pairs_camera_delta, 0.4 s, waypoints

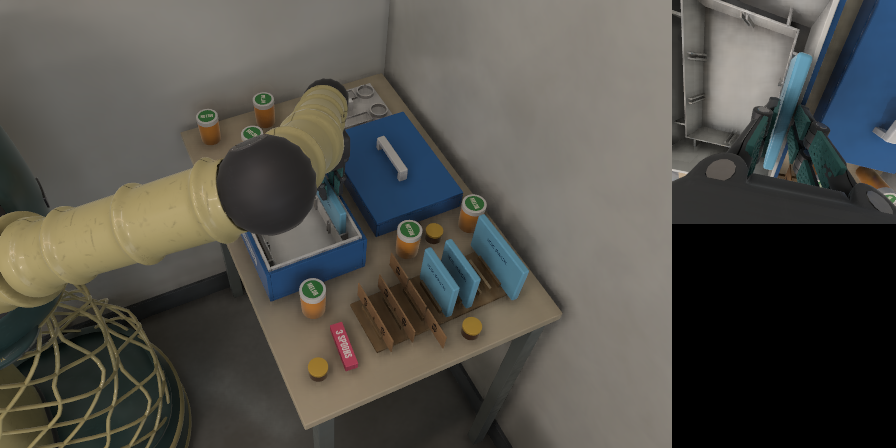R -17 -85 1368, 0 61 79, 91 -33 25, 23. Base. Camera 1161, 0 -61 -79

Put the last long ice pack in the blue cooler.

position x=+0 y=-8 z=-12 rotation rx=+0.1 ry=+0.0 rz=+0.0 grip=+1 | base forward=+0 left=+0 turn_left=+0.0
